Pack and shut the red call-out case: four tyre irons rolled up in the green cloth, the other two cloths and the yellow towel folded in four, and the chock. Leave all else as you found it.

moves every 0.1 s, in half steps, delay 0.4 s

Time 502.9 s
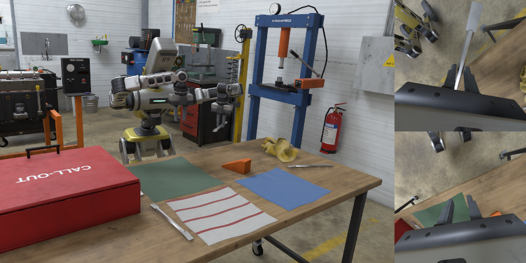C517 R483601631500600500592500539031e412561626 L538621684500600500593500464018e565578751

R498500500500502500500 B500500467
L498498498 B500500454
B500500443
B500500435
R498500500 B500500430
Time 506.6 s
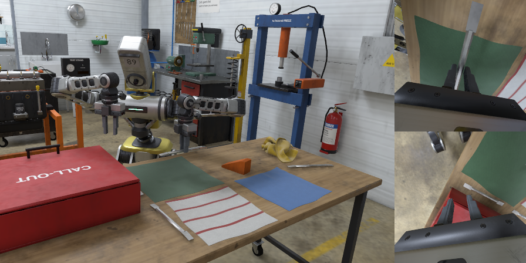C517 R415601563500600500598500481031e353561598 L490621577500600500557500418018e549578617

B508500500
B509500500
B509500500
B510500500
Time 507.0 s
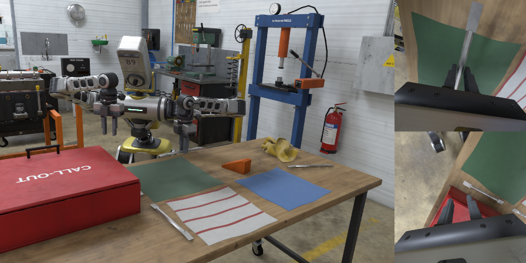C517 R414601561500600500598500481031e353561596 L490621574500600500557500418018e549578615

B510500500
B511500500
B511500500
B511500500
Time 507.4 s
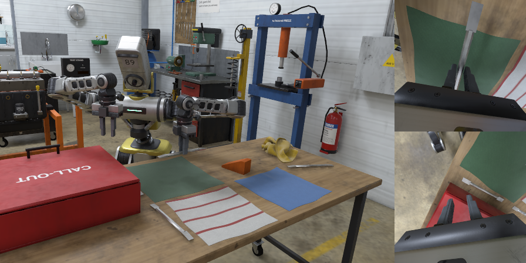C517 R414601556500600500598500481031e352561591 L490621570500600500557500418018e548578610

B510500500
B510500500
B510500500
B511500500
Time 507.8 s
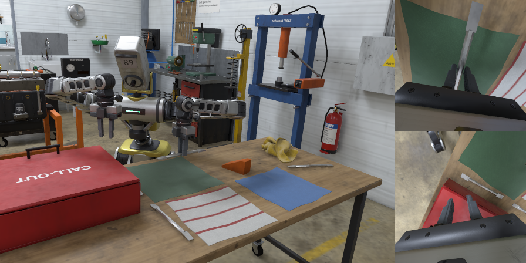C517 R413601552500600500598500481031e352561587 L489621566500600500557500418018e548578606

B510500500
B510500500
B509500500
B509500500
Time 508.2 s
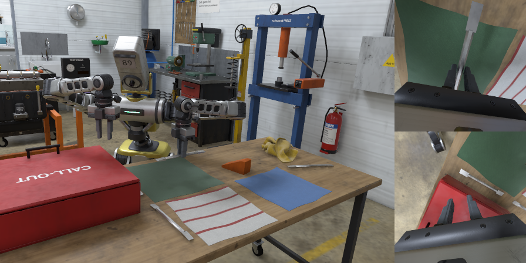C517 R413601548500600500598500481031e352561583 L489621561500600500557500418018e547578602

B508500500
B507500500
B507500500
B506500500
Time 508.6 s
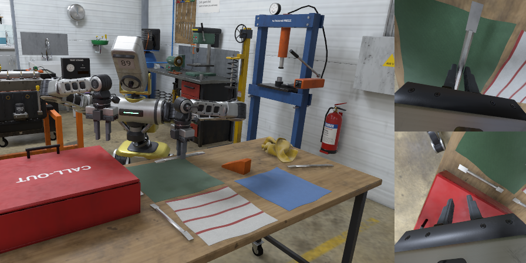C517 R412601543500600500598500481031e351561577 L488621557500600500557500418018e546578597

B505500500
B504500500
B504500500
hold
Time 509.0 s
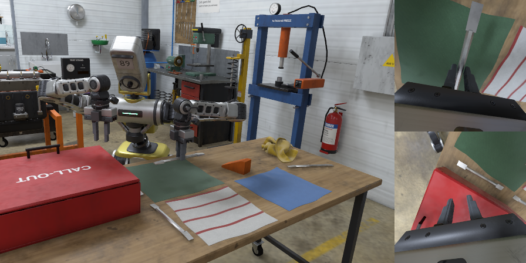C517 R412601540500600500598500481031e351561574 L488621554500600500557500418018e546578594

hold
B501500500
hold
hold
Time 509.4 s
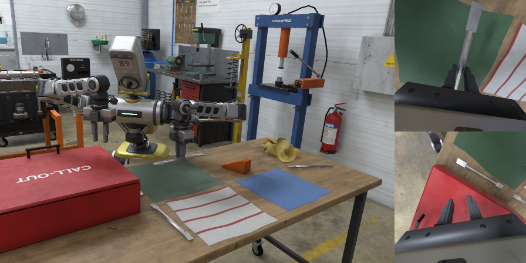C517 R412601538500600500598500481031e350561573 L487621552500600500557500418018e546578592

hold
hold
hold
hold
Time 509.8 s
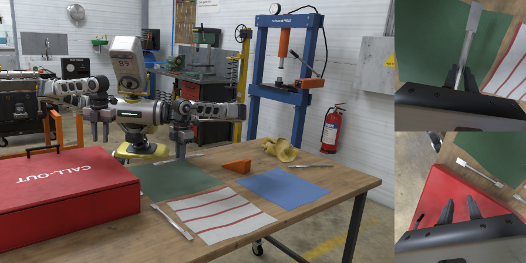C517 R412601538500600500598500481031e350561573 L487621551500600500557500418018e546578592

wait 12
R510502502500496502500 L498510498
R522504503500490502497 L499524496
R540506504497482503500 L498544491
R554506507497476505500 L496560489
R565508510496470507500 L496560489
R571510511496468507500 L497552493
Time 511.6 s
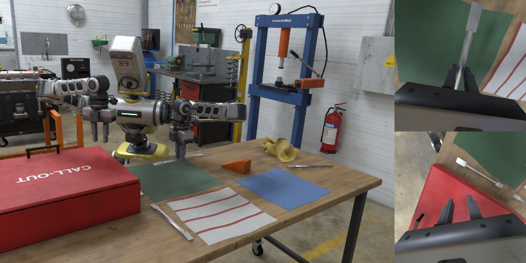C517 R413601538499600500599501483031e352561572 L487622551500600500557500418018e546579592

R573512511496466507500 L497538495
R570516509496466507500 L498528498
R558526506496466507500 L500522498
R542538503498466508500 L500520500
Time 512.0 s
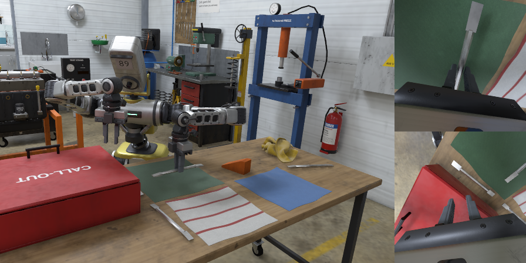C517 R425602540495600497600505503028e365561570 L487634549500600500557500418018e546582590

R521552496498466508500
R504564493498466508500 L500502500
R493572492501466506500
R490572492501468506500
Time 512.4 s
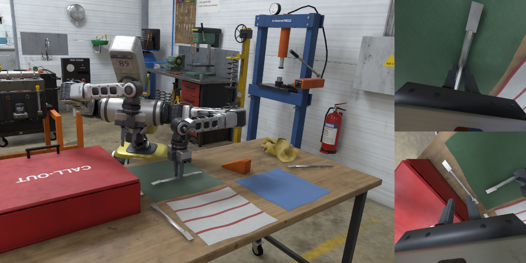C517 R439607541490599493595511528028e378563569 L486641548500600500557500418018e546584589

R488564491501474506500
R489552494499480506500
R493544494500490502500
R495540495
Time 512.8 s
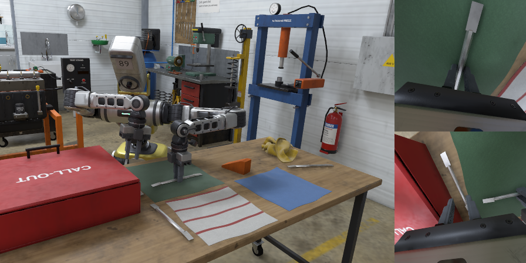C517 R440621540487599490584517551028e378570567 L486642548500600500557500418018e546584589

R493540494500500500500
R493538494
R495534497
R497526497
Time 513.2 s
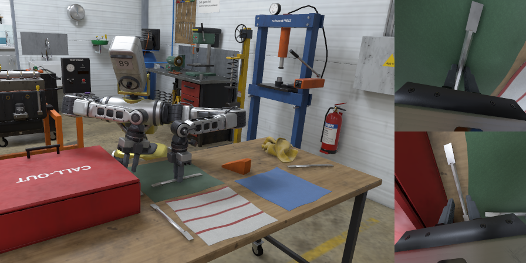C517 R438633538485598488577519561028e377576565 L486642548500600500557500418018e546584589

R498514500
hold
hold
R500502500500500500472 L500500500500500500510
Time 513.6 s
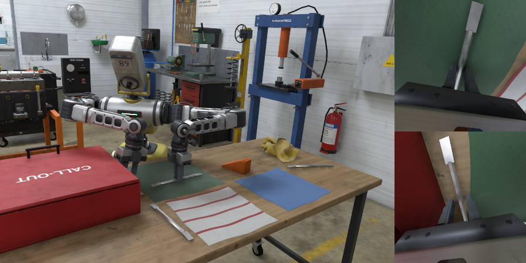C517 R437641537485598488577519561028e376579565 L486642548500600500557500418018e546584589

L500500500500500500509
hold
hold
hold
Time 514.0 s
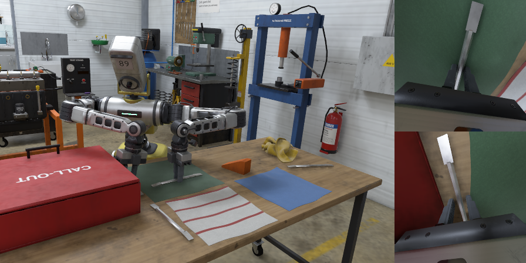C517 R437642537485598488577519561028e376579565 L486642548500600500557500418018e546584589

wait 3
R502494500 L500488500
R505484503 L500474500
R511470506 L504452501500498500500
R515462507 L510436502500494500500e500480508
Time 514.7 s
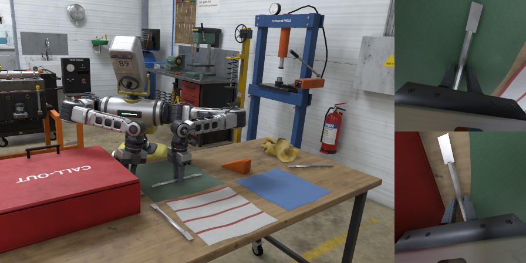C517 R437642537485598488577519561019e376579565 L486642548500600500557500418027e546584589

R515456507 L521436507500486500500e508482520
R515454507 L537446510498480498500
R517456508 L547462512499472496500
R515460507 L552476513499468496500
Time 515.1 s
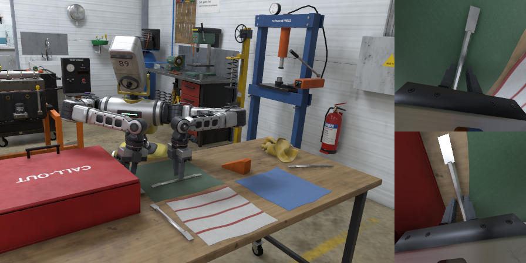C517 R438637538485598488577519561019e378577565 L487634548500600500558500419027e546581591

R511468504 L560484515499466496500
R507478504 L566490518497464493503
R503490503 L568492518497464493500
L566492516499466496500
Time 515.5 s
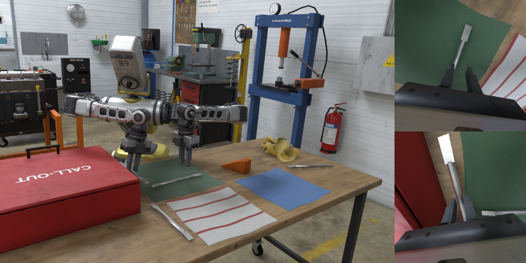C517 R441629540485598488577519561019e380573566 L494624550501600499569498428027e548581596

L566492516499466496500
R500498500 L568492518497466493500
R500498500 L568492518497466493500
L564492518499466496500
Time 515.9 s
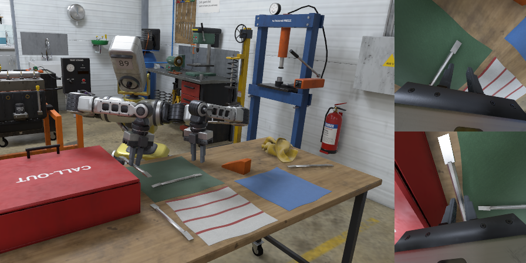C517 R443624541485598488577519561019e382571567 L509621554506600498587494451030e553587608

L554494514499470496500
Re502500500 L547496512499476496500e502500527
L542496513499478496503e502494527
Re502498500 L552496517499474496500e501490535
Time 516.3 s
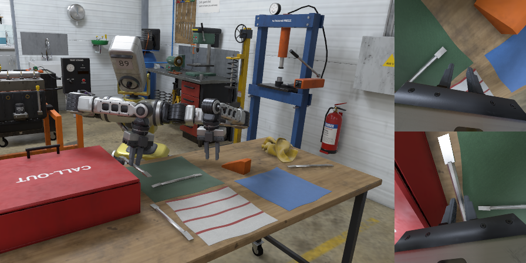C517 R443624541485598488577519561019e382571567 L524620558510600499596490475030e555592616

L561496519497468495500e500494537
L565498520499466496500e500496537
L565496522497466495500e501496533
Re500500502 L564500524497466495500e498490536
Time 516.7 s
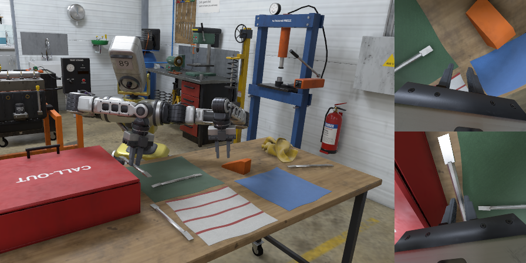C517 R443624541485598488577519561019e382571567 L534619561512599500599488494033e555592623

L566500524497464495500e495484534
L569500523497466493500e494476536
L569502523493468492500e493474543
L570504525490468492500e490472547
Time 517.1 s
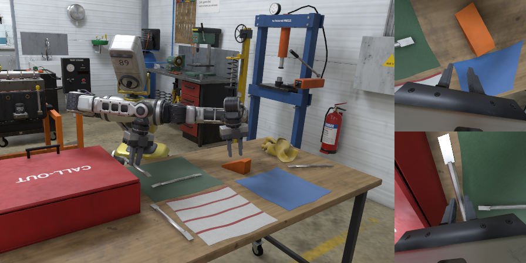C517 R443624541485598488577519561019e382570567 L547618565515599501597485517033e555591629

L572504528490466492500e487464544
L570504527491466492500e486462536
L570504527490468492500
L571506529490468490500
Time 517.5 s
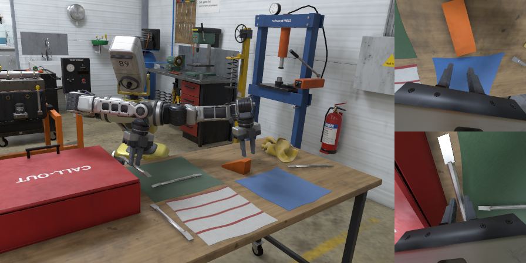C517 R443624541485598488577519561019e382570567 L563619571519598502588482545033e553585640

L571510529490468492500
L569510529490468492500
L569510531491468492500
L571510533491466492500
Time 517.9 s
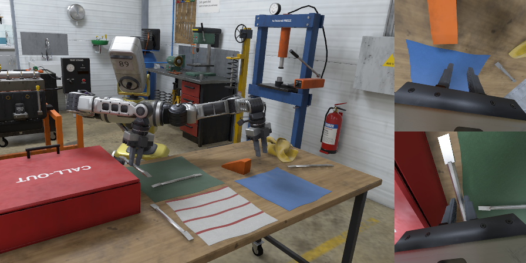C517 R443624541485598488577519561019e382571567 L579619577525597500572481566033e551580647

L571512531491466492500
L571512531490468490500
L569512531490468490500
L569510533490468492500
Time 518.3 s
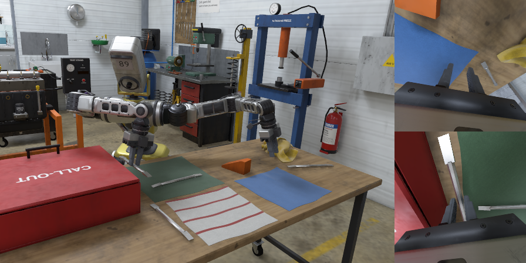C517 R443624541485598488577519561019e382571567 L594622584530595501553483583033e550579649

L571510531491468492500
L571510531491468492500
L569512533491466492500
L569512533490466490500
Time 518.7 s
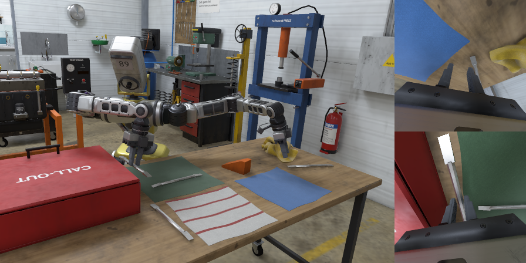C517 R443624541485598488577519561019e382571567 L610624591536593502529487595033e550580649

L569512531490468490500
L562514527491470492500
L550516523493474492500
L539524517495482495500
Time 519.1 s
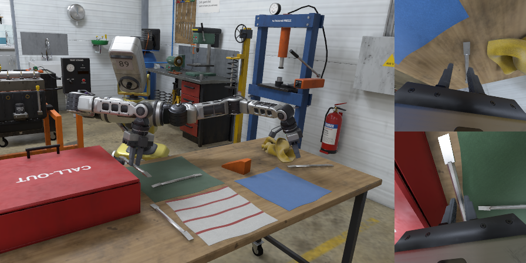C517 R443624541485598488577519561019e382571567 L623627597540592505507492599033e551581646

L530530513497492497500
L521536507
L515538505
L510536502
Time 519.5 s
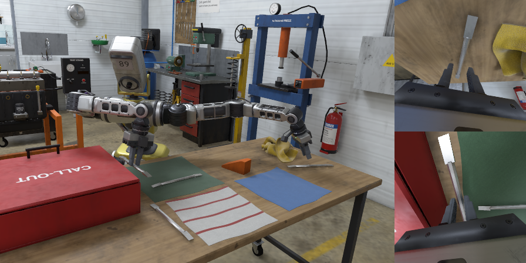C517 R443624541485598488577519561019e382571567 L638630603544589509482499598033e554584638

L508530502
L504518499
hold
hold
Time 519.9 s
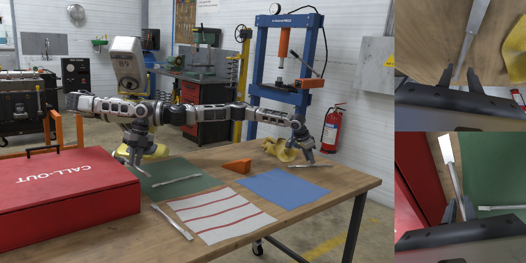C517 R443624541485598488577519561019e382571567 L642638605544589509480500598033e554587634

L500500502500500500467
hold
L500500500
hold
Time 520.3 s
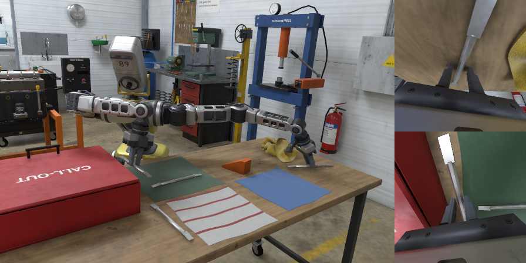C517 R443624541485598488577519561019e382571567 L643642605544589509481500598033e554588633

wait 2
R504500501500504500500 L496490499
R507500504500510500500 L492476498
R513502507500518498500 L488454499
R519504508499524496500 L480436498
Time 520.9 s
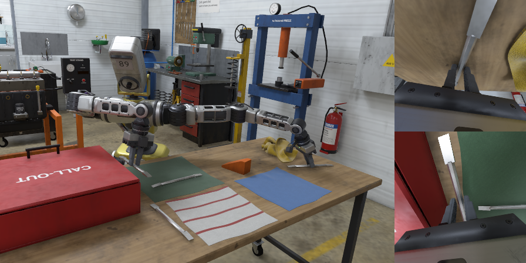C517 R443624541485598488577519561019e382571567 L643642605544589509481500598018e554588633

R525506509499528496500 L468430495500502500500
R526506512499532496500 L457432489500506500500
R528506514499534496500 L456450487500516500500e486490546
R528506512499534496500 L458468487500528500500
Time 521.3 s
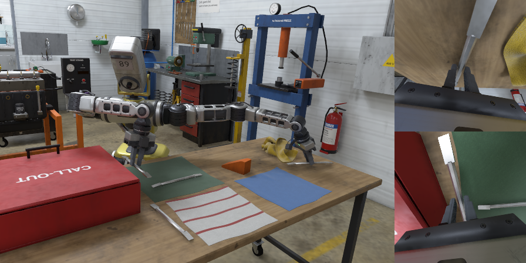C517 R445625541485598490583518553019e385571568 L641635605544589509481500598018e554585637

R528506512499534494500 L456482485500534500500
R528506512499534494500 L451486481500536500500
R527506510499532496500 L447490481500534500500
R528506512499532496500 L445492482500534502500
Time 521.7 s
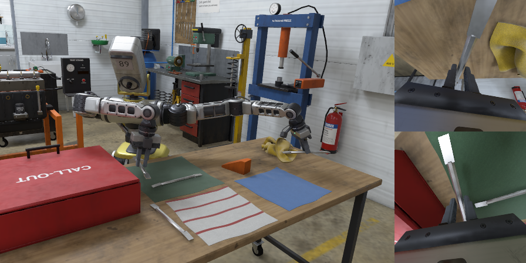C517 R451626544486599493594516531019e390572569 L632622602545589505489500599018e551582646

R526506512499532496500 L445494482500534502500
R517502506499524496500 L448492483500532500500
R506500501 L468496489500520500500
hold
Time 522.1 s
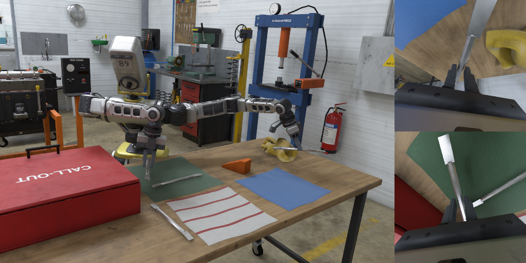C517 R457628546488599495599512506019e395574570 L621619599545589493515500599018e548582656

R500498500500500500500
hold
R498498500 L500498498
L498498498
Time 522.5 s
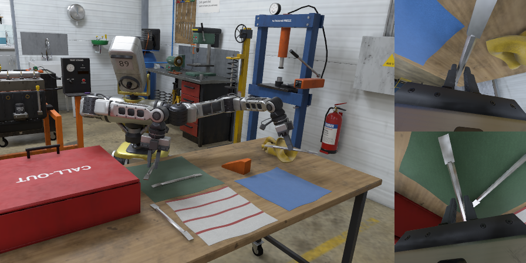C517 R460629548490599496599510492019e396574570 L612618596543589485534500594018e545582660

R498500500 L498498498 B500500502
R498500500500502500500 L498498498 B500500503
R496498499 L499498496500502500500 B500500505
R494498499 L498498491 B500500506
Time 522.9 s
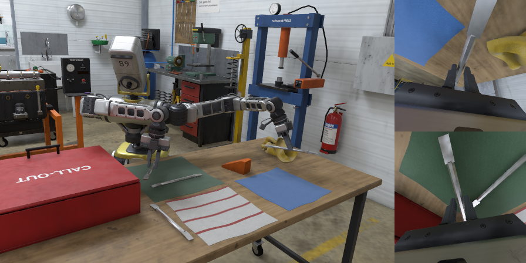C517 R460629547490599497599510492019e396574570 L613619595543589485534500594018e546582660

R494498499500502500500 L496498489500502500500 B500500507
R493500496 L497500487500502500500 B500500508
R491500496500502500500 L495500483500502500500 B500500509
R488498498500504500500 L494498478500504500500 B500500511
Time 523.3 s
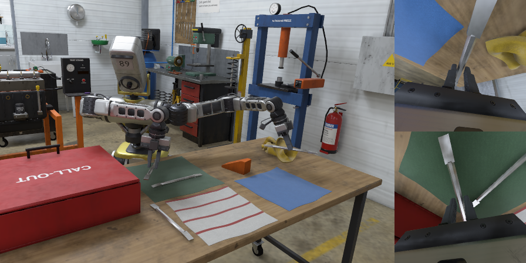C517 R460629548490599496599510492019e397574570 L613618597543589485533500594018e546582661

R488498498 L493498476 B500500512
R487498495500504500500 L493498474500504500500 B500500513
R485498495500504500500 L492498470500506500500 B500500514
R483500494500506500500 L491498467498506500500 B500500515
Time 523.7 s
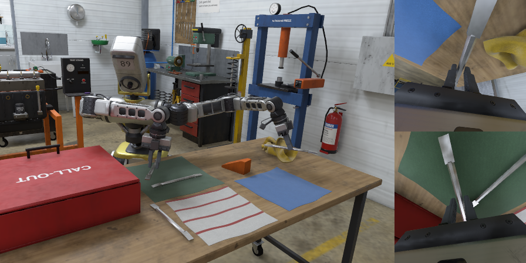C517 R461629548490599496599510493019e397574568 L613619598543589486532500595018e546582662

R481500494500506500500 L491498465498504500500 B500500516
R479498493500506500500 L490498461500506500500 B500500517
R479498492500506500500 L488500459500506500500 B500500518
R477498491500506500500 L489500457500506500500 B500500519
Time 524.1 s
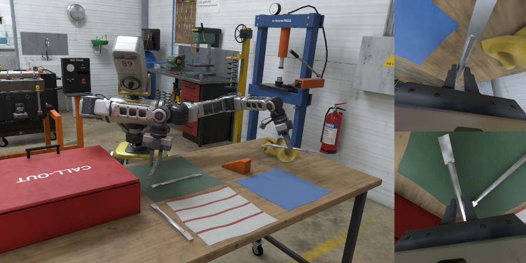C517 R462629548490599496599510494019e397574566 L614618599543589486532500595018e547582664

R475500493502506500500 L489498455500508500500 B500500519
R475500493502508500500 L488498452500508500500 B500500520
R473498490500508502500 L488498450500508498500 B500500521
R473498490500508502500 L486498448500508498500 B500500522
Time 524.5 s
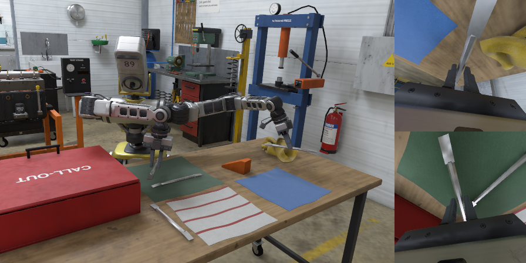C517 R463629548490599496599510494019e397573563 L614619601543589486531500595018e548582666

R473498490500508500500 L487498446500508500500 B500500523
R471498490500508500500 L485500444500508500500 B500500523
R470498489500510500500 L485500444498510500500 B500500523
R470498489500510500500 L484498441498510500500 B500500524
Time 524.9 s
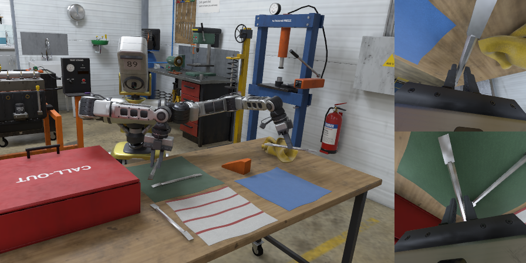C517 R463629549489599497599511495019e397573559 L614618602543589486530500595018e550582668

R470498489500510500500 L486496440500510500500 B500500524
R468500489500510500500 L487498438500510500500 B500500524
R468500489500508500500 L485500437500510500500 B500500525
R468498489500508500500 L484500439500508500500 B500500525
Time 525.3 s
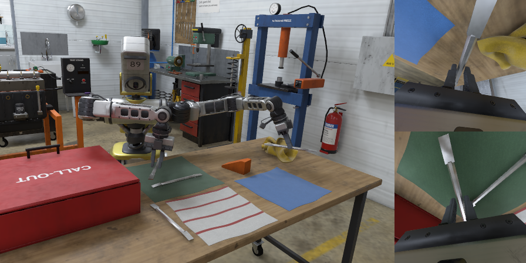C517 R463629549489599497599511495019e397572556 L614619603543589486530500595018e551583669

R468498487500510500500 L485498437500508500500 B500500525
R466498487500510500500 L483498435500510500500 B500500525
R466498489500510500500 L483498435500510498500 B500500525
R468498489500510500500 L485500435500510500500 B500500524
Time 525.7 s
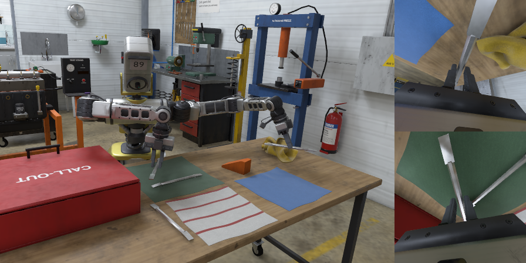C517 R464629549490599496599510496019e397572550 L615619603543589487530500595018e553586670

R468500489500510500500 L485498435498510500500 B500500524
R468500487500510500500 L485498435498510500500 B500500524
R468498487500510502500 L484498439500510500500 B500500524
R468498489500510502500 L484498439500510500500 B500500524
